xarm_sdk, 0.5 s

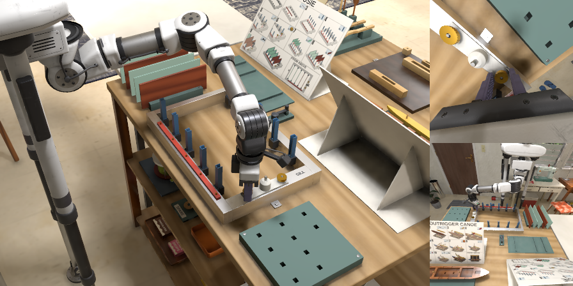R 534 -465 67, 0 1 -100, -57 -82 -1, 34. Base. Camera 12 -1184 992, 38 65 -65, 86 -51 0
arm.set_servo_cartesian([534.2, -465.1, 66.8, -179.6, 0.1, -35.1])
arm.set_gripper_position(261)
base.move(0.0, 0.0, 0.0)

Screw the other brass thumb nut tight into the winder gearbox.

arm.set_servo_cartesian([534.3, -464.9, 66.7, -179.7, 0.2, 25.5])
arm.set_gripper_position(0)
base.move(0.1, -0.1, 0.0)
